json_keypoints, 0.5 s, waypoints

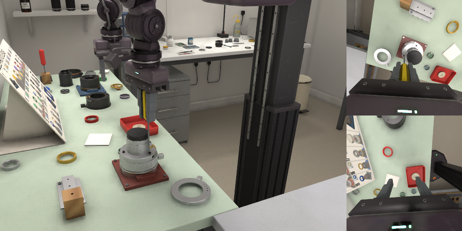R 386 -199 181, 0 0 -100, -100 1 0, 62. L 391 136 178, 0 0 -100, 25 -97 0, 20. Base. Camera 611 774 471, -38 -84 -40, -91 41 1
{"right": {"points": [385.5, -198.6, 301.1, 427.2, -199.2, 181.3, 345.0, -198.5, 181.0]}, "left": {"points": [391.1, 136.4, 298.2, 396.3, 116.8, 178.3, 386.3, 155.1, 178.1]}, "base": [0.0, 0.0, 0.000]}

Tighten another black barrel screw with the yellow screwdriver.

{"right": {"points": [385.5, -198.9, 301.5, 427.3, -199.4, 181.8, 345.1, -198.7, 181.3]}, "left": {"points": [388.2, 138.2, 297.4, 398.2, 137.0, 177.4, 378.3, 139.7, 177.4]}, "base": [-0.2, 0.0, 0.000]}
